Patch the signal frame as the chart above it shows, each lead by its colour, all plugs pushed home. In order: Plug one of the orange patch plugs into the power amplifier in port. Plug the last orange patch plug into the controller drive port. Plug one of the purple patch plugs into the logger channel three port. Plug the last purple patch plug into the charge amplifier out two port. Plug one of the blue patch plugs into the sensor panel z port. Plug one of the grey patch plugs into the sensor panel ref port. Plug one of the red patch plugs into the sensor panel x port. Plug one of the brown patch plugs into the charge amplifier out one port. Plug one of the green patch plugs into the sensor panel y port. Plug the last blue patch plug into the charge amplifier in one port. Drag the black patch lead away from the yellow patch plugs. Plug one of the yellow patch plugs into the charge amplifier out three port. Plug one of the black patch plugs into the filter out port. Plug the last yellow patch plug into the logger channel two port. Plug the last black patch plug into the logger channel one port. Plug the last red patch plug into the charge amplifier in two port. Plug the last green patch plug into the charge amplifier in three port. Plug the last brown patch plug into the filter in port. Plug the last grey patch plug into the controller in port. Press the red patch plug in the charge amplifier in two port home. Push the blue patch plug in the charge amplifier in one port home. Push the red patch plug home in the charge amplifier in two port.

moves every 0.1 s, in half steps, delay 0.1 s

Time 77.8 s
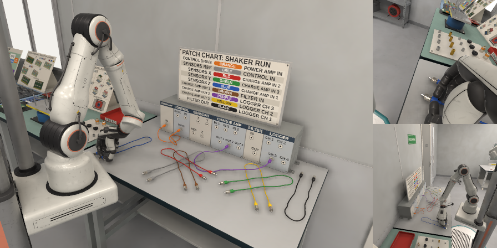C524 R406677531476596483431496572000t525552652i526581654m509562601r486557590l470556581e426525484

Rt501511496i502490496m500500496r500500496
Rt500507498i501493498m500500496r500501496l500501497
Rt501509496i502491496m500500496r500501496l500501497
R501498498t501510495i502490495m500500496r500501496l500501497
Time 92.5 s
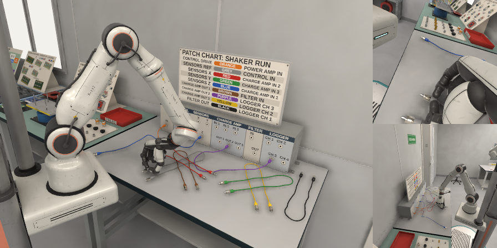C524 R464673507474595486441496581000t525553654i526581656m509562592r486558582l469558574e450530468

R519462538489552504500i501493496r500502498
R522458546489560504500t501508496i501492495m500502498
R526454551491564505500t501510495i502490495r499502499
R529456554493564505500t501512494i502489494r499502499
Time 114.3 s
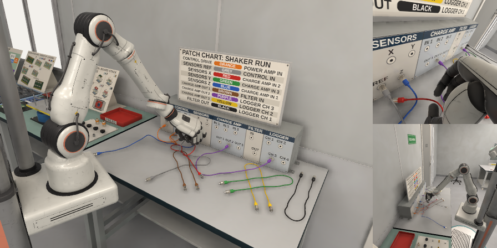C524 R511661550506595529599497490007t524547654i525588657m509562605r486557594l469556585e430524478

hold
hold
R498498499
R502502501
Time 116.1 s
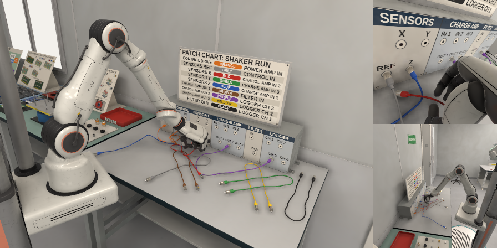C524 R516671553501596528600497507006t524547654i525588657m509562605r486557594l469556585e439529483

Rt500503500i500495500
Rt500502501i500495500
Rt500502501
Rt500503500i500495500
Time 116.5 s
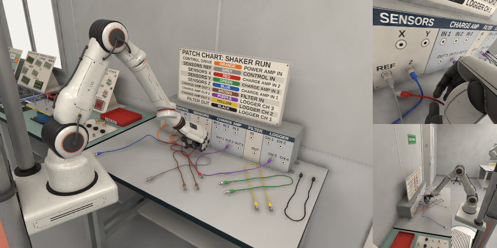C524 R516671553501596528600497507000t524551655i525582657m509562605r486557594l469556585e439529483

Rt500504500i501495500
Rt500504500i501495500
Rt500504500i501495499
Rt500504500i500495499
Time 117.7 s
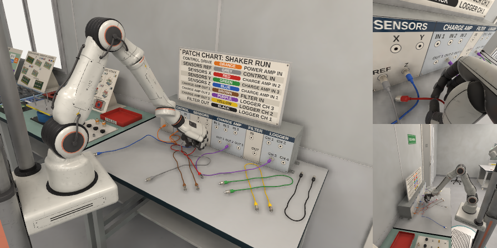C524 R516666550503596528600497502000t526557654i530575657m509562598r486557588l470557580e435526479

R494464468500528500500m500500496r500501496l500501497
R494462463500536500500m500500496r500501496l500501497
R494464459499550502500m500500496r500501496l500501497
R496468454499564502500m500501496r500501496l500501497
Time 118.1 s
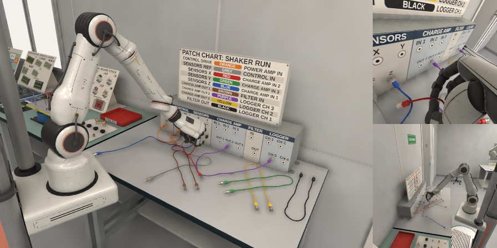C524 R515659545509596528598496482000t527557654i531575657m509562594r486558584l470558576e430523476

R498476454497574501500l500501497
R501480453497580501500m500502498r499502498
R503492459496582503500
R509502464498584504500m500501499r499502499
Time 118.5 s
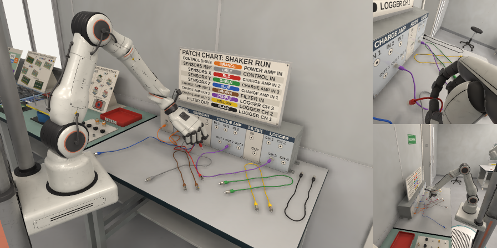C524 R516653534522595520575497435000t527557654i531575657m509563590r486559580l469559573e429524479

R514512471499578502500
R517518475497570501500
R518522482497562501500
R520526487499556502500
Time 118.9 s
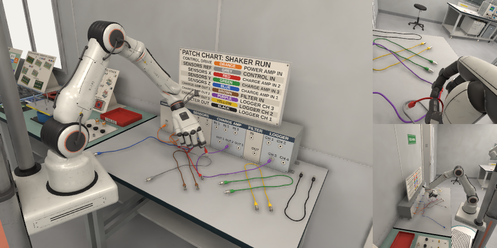C524 R520656526528596503521497402000t526557654i531575656m509564589r486561580l469559572e441535492

R519524489499546502500
R516522490500538500500
R510514494500526500500
R507510495500518500500
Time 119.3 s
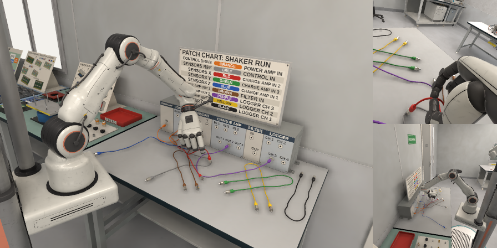C524 R524661524527596493488496401000t526557654i531575656m509564589r486561580l469559572e450544498

Rt500515493
hold
hold
hold
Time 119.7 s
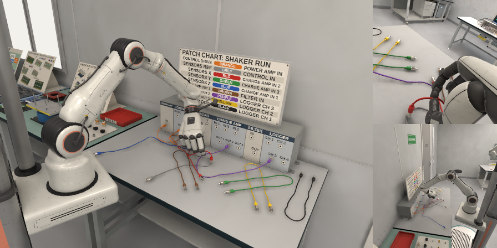C524 R524662524526596491482496402000t526557654i531575656m509564589r486561580l469559572e451545499

R504482497500504500500
R509464495500508500500
R520458492
R528462489
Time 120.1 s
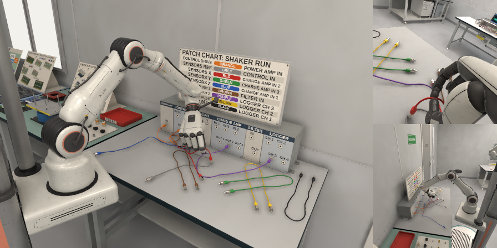C524 R526657523526596491479496402000t526557654i531575657m509564589r486561580l469559572e451544497

R533476487
R538492487
R532510489
R521520493
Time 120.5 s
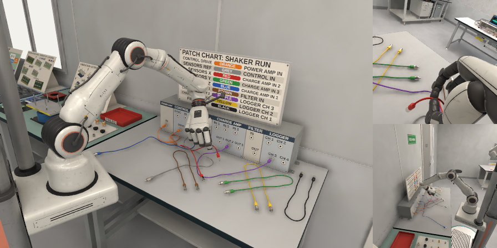C524 R533653521526596490479496402000t526557654i531575657m509564589r486561580l469559572e454546496

R509530495
R497534496
R487538500
R478538505
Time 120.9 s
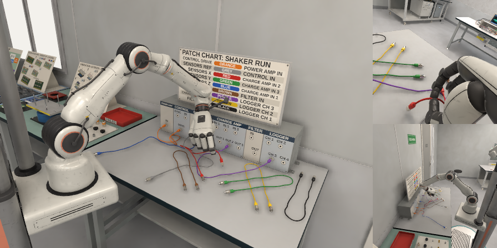C524 R535661520526596490479496402000t526557654i531575657m509564589r486561580l469559572e456549498

R471540508
R465542507
R465538507
R468532506
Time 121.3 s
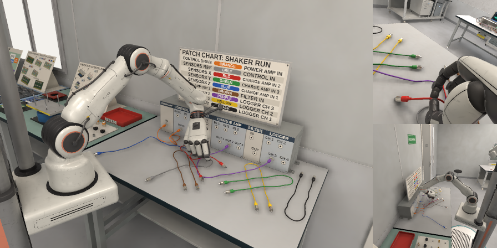C524 R528670522526596490479496402000t526557654i531575657m509564589r486561580l469559572e455551501

R472524506
R479518503
R488508501
hold
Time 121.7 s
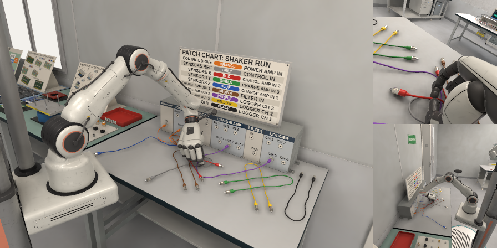C524 R523675524527596490479496402000t526557654i531575657m509564589r486561580l469559572e454552503

R499498497
hold
hold
Rt500509495i498491494m500499503r500499502l501499502
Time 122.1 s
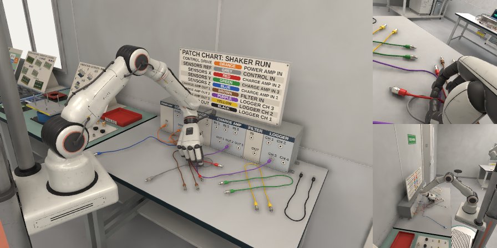C524 R523675524526596490479496402000t526557654i531575657m509564589r486561580l469559572e454552503

Rt498498499i496501498m500497510r500499505l501499505
Rt498490500i496511500m499500511r500497512l501497510
Rt499489501i496512500m500500509l501498506
Rt500490501i497512501m500500503l500499503
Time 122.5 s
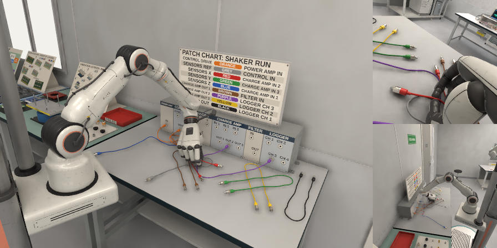C524 R523675524526596490479496402000t524552654i527581656m509563599r486558588l470557580e454552503

Rt500497501i499504501m500500503r500500503l500500502
Rm500500503r500500502
Ri500498500l500500502
R498492499m500500502l501499502
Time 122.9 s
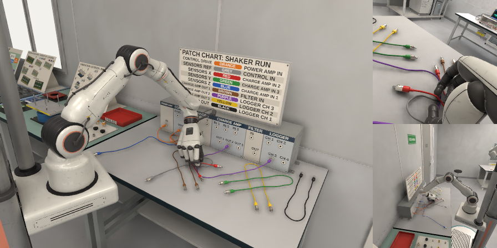C524 R523675524526596490479496402008t524546655i525588657m509562603r486557593l469556583e454552503

R498482499m500499502
R499474497
R504468500501502498500
R526460506497502492500
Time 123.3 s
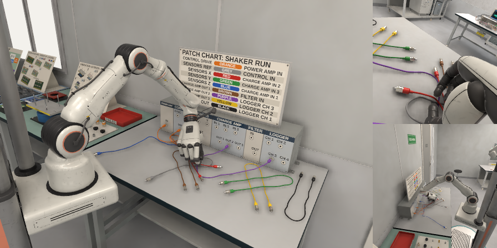C524 R523671524526596491479496402007t524546655i525587657m509561605r486557594l470555584e453550501

R550458511497500487500
R564482514499490497500
R564506511502480510500
R540512504502484510500
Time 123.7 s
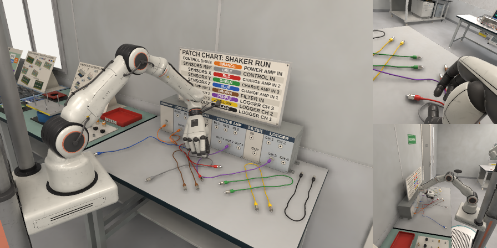C524 R534666527529595491483496402007t524546655i525587657m509561605r486557594l470555584e457554502

hold
hold
R498498499
hold
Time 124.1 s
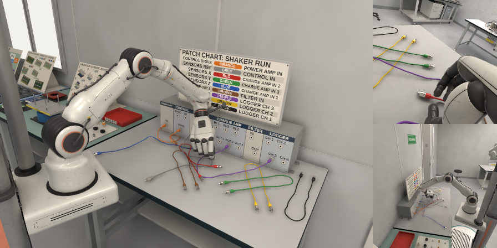C524 R537667527527596493488496401007t524546655i525587657m509561605r486557594l470555584e457554502

hold
R507516468501480498500
R514532444501464498500
R509536451500472500500
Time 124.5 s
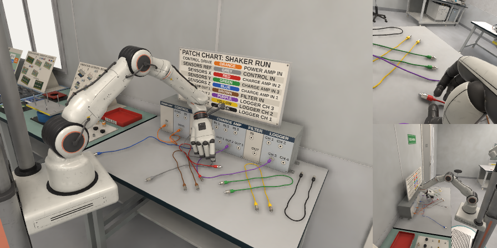C524 R539671522528596497501496400007t524546655i525587657m509561605r486557594l470555584e456550498

R503532477500486500500
R500528491500494500500
R500520496
R499512497
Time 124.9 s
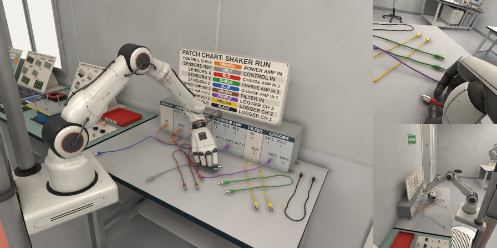C524 R539677519528596499508497400007t524546655i525587657m509561605r486557594l470555584e457550498

R499506497
R499504497
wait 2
R499500497i500499499
R499498497t501503499i501495498m500501498r500500498l500500499
Rt501509497i502490496m500500495r500500496l500500496
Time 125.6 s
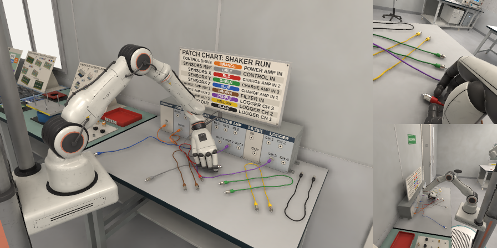C524 R539678519528596499508497400005t524547654i525586656m509561605r486557593l470555584e457551498

Rt502515494i503486494r500500496l501501496
Rt501515494i502487494m500500495r500500496l501501496
Rm500500495r500500496l501501496
R499494497t501513494i502487494r500501496
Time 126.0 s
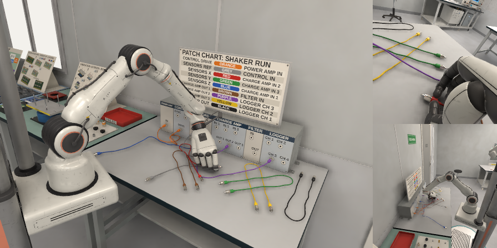C524 R539678519528596499508497400000t525553653i526581655m509562599r486557589l470556580e457551498

R499490497t502514494i503486494m500500496r500501496l500501497
R499484497i503485493m500500496r500501496l500501497
R496478503501498498500t502515493i503485492m500500496r500501496l500501497
R489462526501484489500i502484491m500500496r500501496l500501497
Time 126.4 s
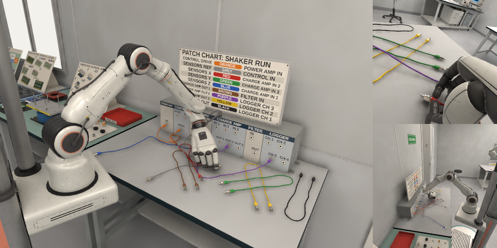C524 R539675519528596499508497400000t525553654i527580656m509562594r486558584l470558575e457550498

R481446551503468481500
R465434570503452481500t502516492m500502498r499502498l500501498
R454432575501442485500
R441436578498438490500
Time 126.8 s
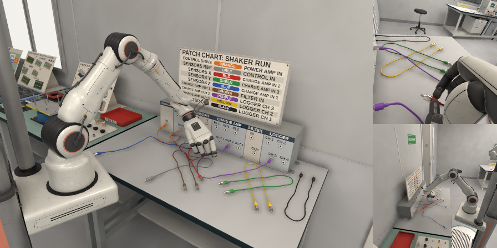C524 R533662534538592512540495409000t524553654i526581656m509563590r486560580l469559572e443537494

R431442580497438496500m500501499r500502499
R422454577499448502500
R417462577502458505500
R425470575503466508500
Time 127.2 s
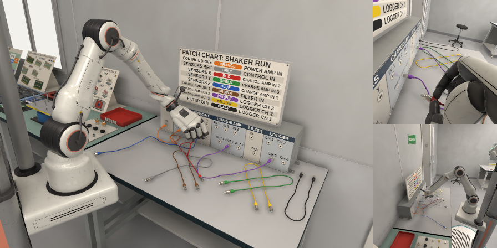C524 R516651552531592525573494432000t524553654i526581656m509564589r486561579l469559572e429528488

R442478563503474508500
R469488536502486505500
R491496509
R501498498503500504500
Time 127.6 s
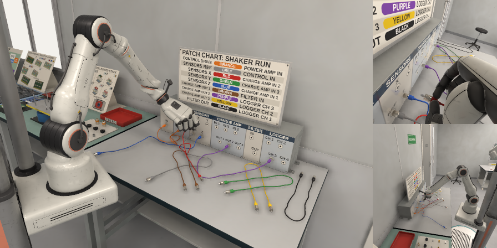C524 R507648562525592529581496441000t524553654i526581656m509564589r486561579l469559572e426526487

hold
hold
R511496514496498503500
R523496534493498505500
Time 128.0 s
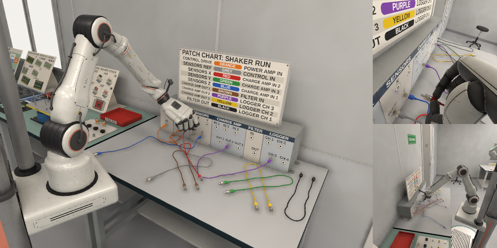C524 R508648563523593529581497442000t524553654i526581656m509564589r486561579l469559572e426527488

R529498541492498507500
R528496538494498504500
R522496529
R514496521500500500500
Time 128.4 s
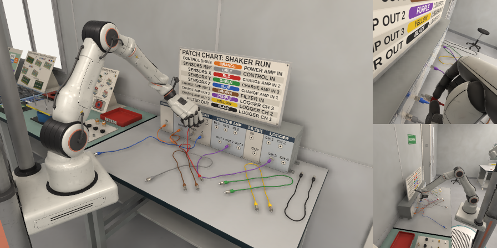C524 R514648571520595524582497443000t524553654i526581656m509564589r486561579l469559572e431532495

R510496512
R507496508
R504498504
R503496504
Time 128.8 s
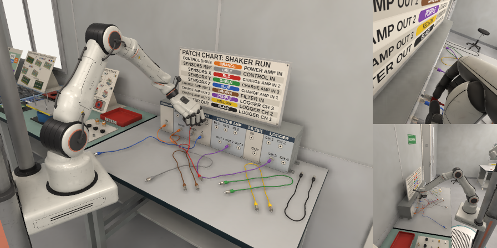C524 R515648574520595524582497443000t524553654i526581656m509564589r486561579l469559572e432533496

hold
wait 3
R503496504t503518491i504482490
R504496504t503520490i504480488
R507494508
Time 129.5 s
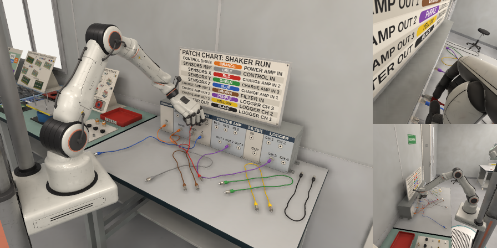C524 R516648574520595524582497443000t524554654i526581657m509564589r486561579l469559572e432534497

R507494508t504520489
R507494512
R506494514i503479487
R508494515
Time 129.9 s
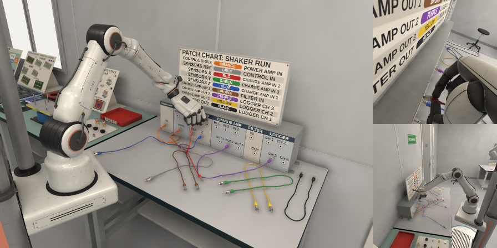C524 R517648574520595524582497442000t522554654i527581657m509564589r486561579l469559572e432534497

R509494513
R506496510
hold
R506496510t508519490
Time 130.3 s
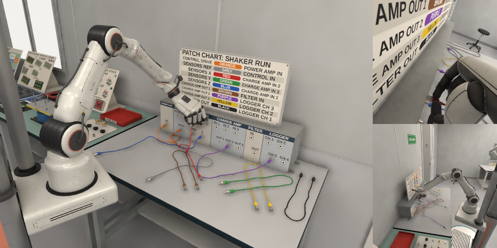C524 R517648576520595524582497442000t520554653i526581657m509564589r486561579l469559572e433535498

hold
Rt507519490
hold
R505496507t505515493i503484491
R502496501t502505498i501494497
R498498495t500499500i500501500
R499498493t500498500
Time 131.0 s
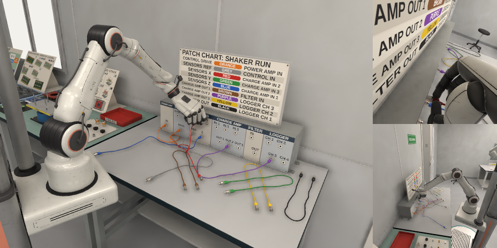C524 R517647576520595525582497443000t521554654i526581657m509564589r486561579l469559572e432534497

R498500495t500498500i500502500
Rt500498500i500503500
Rt500495500i499506500m500499502r500499502l500499502
Rt502494501i499504500m500499508r500500505
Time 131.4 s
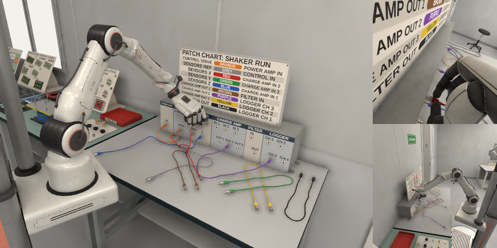C524 R517648576520595524582497443001t521551654i526584657m509564589r486561579l469559572e432534497

Rt503496501r500499506l500499506
Rm499500509r500495507l502496506
Rm500500503r500496506l501498508
R499496497t501500500m500500503r500498506
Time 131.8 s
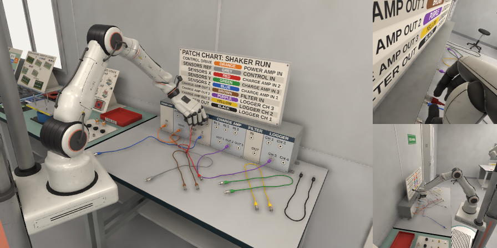C524 R517648575520595524582497443007t523546655i525588657m509563599r486557588l470555580e432534497

R498496495m500500503r500501505l500501504
R495494488r500500503l501500503
R490488484m500500503r500500502
R486472478m500500503
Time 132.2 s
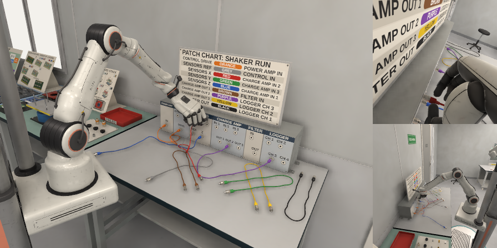C524 R516647574520595524582497443007t524546655i525588657m509563602r486557593l470555584e431533496

R484464470500504500500
R496480458504520502500m500500502
R510504445504538504500
R519518429506552505500m500500501
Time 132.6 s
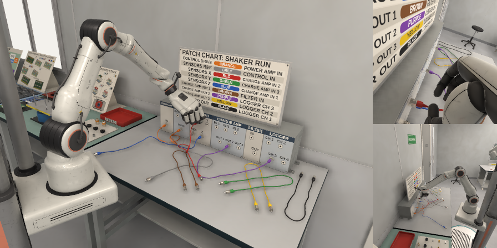C524 R515642567522595524576499435007t524546655i525588657m509562604r486557593l470555585e429530492

R519520420506562505500
R519522416505568503500
R517522417504568502500
R516520419504566502500
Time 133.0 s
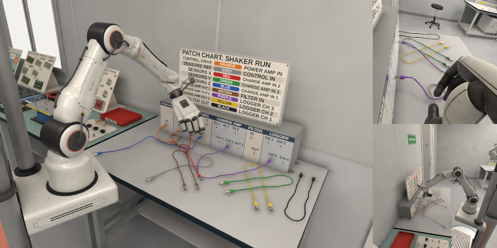C524 R520647547530594516533505406007t524546655i525588657m509562605r486557593l470555585e436533494

R515520416504568502500
R512520417502568501500
R511518419500566500500
R509516419500566500500
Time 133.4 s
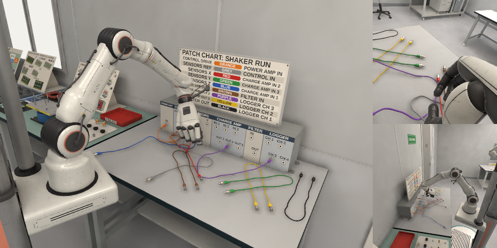C524 R523652529534594501483508402007t524546655i525588657m509562605r486557593l470555585e444538494

R507516419499566502500
R504518419498566504500
R503518421498566504500
R501520425498566504500
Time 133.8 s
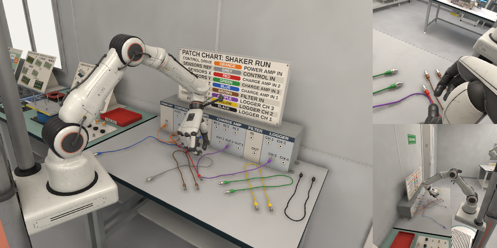C524 R524655511529594484437507423007t524546655i525588657m509562605r486557593l470555585e455543491

R501524427499566506500
R500532428499566511500
R497538434499564511500
R496538445501556512500
